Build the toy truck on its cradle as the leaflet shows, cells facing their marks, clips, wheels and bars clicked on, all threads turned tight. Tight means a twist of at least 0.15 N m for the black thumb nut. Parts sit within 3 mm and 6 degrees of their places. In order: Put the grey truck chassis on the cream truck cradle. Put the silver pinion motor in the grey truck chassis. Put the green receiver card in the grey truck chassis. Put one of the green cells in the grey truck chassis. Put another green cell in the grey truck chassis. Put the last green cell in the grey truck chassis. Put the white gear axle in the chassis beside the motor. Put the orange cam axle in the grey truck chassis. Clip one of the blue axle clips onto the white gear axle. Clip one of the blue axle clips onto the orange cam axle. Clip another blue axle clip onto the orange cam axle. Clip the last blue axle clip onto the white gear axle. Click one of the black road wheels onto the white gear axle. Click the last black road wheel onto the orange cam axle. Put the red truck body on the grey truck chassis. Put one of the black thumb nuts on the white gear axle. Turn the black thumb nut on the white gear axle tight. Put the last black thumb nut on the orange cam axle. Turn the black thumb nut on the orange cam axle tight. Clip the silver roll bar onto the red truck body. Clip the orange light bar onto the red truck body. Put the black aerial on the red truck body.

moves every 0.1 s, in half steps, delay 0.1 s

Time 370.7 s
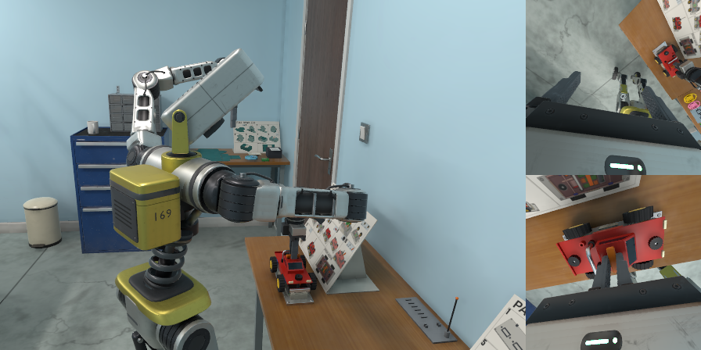C515 R529655543501600500517500401012e556583479 L461555613500600500569500428110e398519584

hold
hold
hold
hold
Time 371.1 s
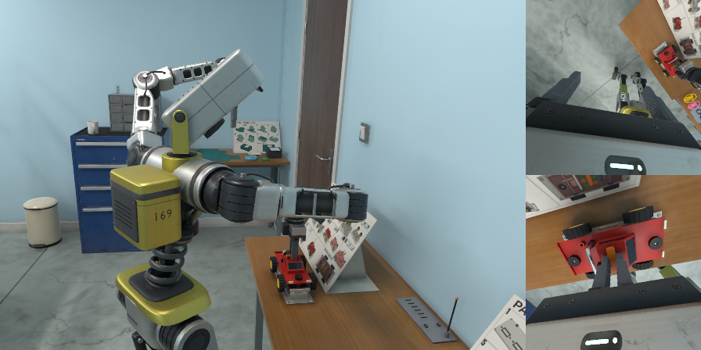C515 R529655543500600500517500401012e556583479 L461555614500600500569500428110e398519584

R500502500500500500510
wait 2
R500500500
R500498500
R500488500
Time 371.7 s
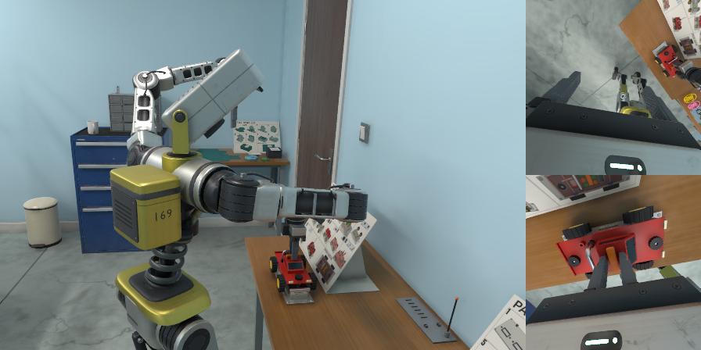C515 R529656543500600500517500401022e556583479 L461555614500600500569500428110e398519584

R500474500
R502470498
R505472497
R523478485
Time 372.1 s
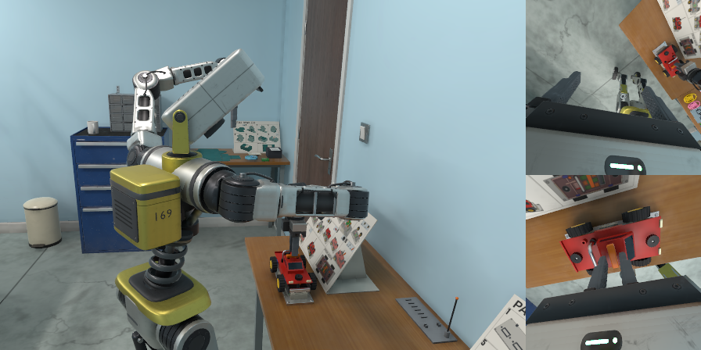C515 R529651543500600500517500401022e556581478 L461555614500600500569500428110e398519584

R545484473501500496500
R566488458501500494500
R579490448501500494500
R586492445501500492500
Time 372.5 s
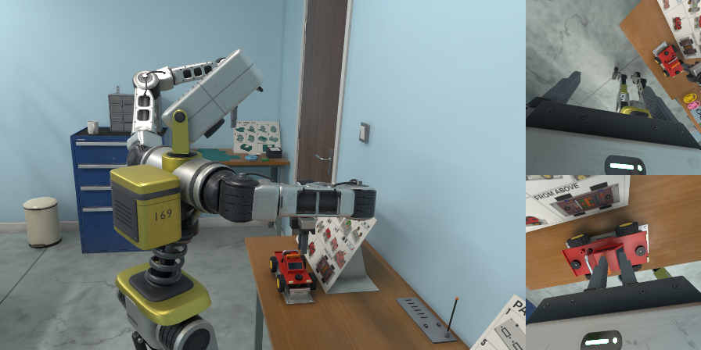C515 R538647538503600501517500401022e559578470 L461555614500600500569500428110e398519584

R588494444501500492500
R588494444501500492500
R588494444501500492500
R588494446501500492500
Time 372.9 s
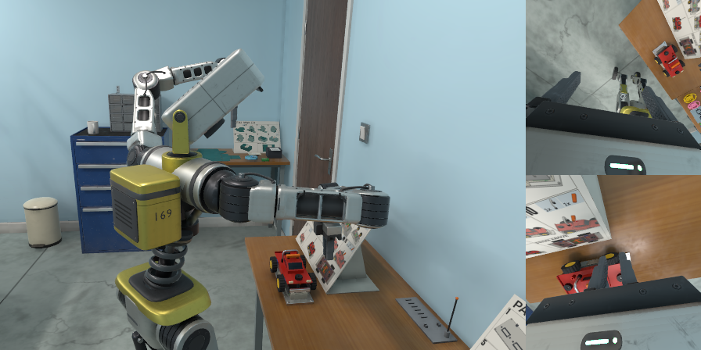C515 R557645525508600502517501401022e561576454 L461555614500600500569500428110e398519584

R588494446501500492500e496486449
R590492444501500492500e494486450
R588492444501498492500
R588494444499500492500
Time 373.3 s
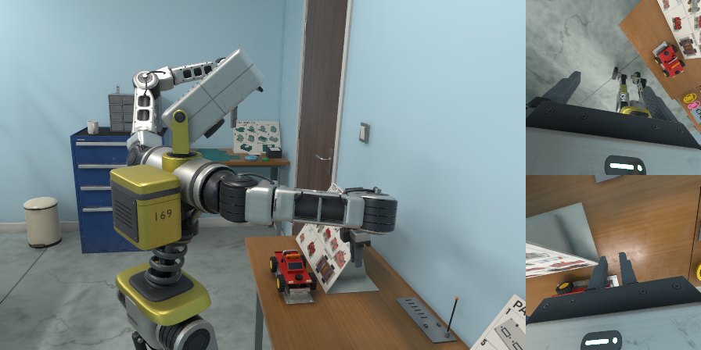C515 R577644513514599503517501401022e560574441 L461555614500600500569500428110e398519584

R588494446501500492500
R588494446501500492500
R588494444501500492500
R588494444501500492500
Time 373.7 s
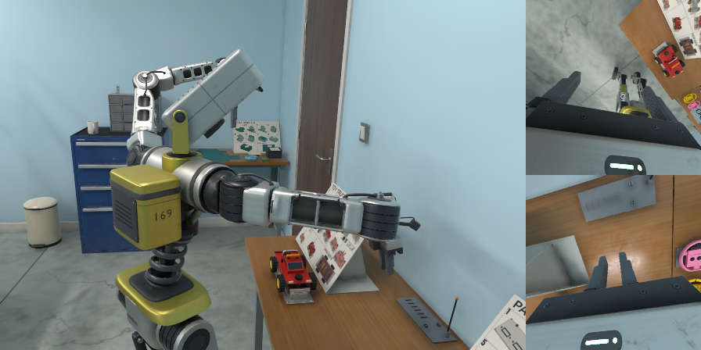C515 R597643500520598504518501402022e559574433 L461555614500600500569500428110e398519584

R588494444501500492503
R588494446502500490500
R588498448502500490500
R582502455501500492500
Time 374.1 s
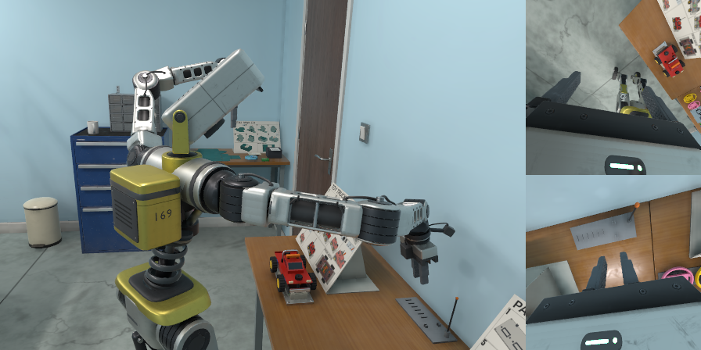C515 R615641490524597505518501402025e558575431 L461555614500600500569500428110e398519584

R573506463499500494500
R553510476499500496500
R530512491
R512508498500500498500
